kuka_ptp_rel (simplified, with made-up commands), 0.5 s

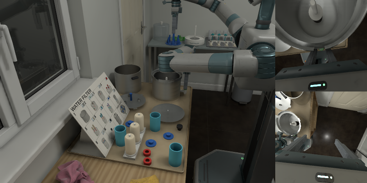R joints 130 65 -108 98 -71 106 -147, 525 -471 405, 0 0 -100, 0 -100 0, 128. L joints 83 -8 -98 102 -99 85 -68, 401 -180 86, 1 0 -100, 1 -100 0, 36. Torso joints 703. Base. Camera 362 1202 790, 24 -84 -48, -97 -25 -3

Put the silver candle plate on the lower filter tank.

L: PTP_REL {A1 8.33, A2 0.95, A3 8.92, A4 1.06, A5 9.73, A6 5.68, A7 -0.55}
L: GRIP(38.9)
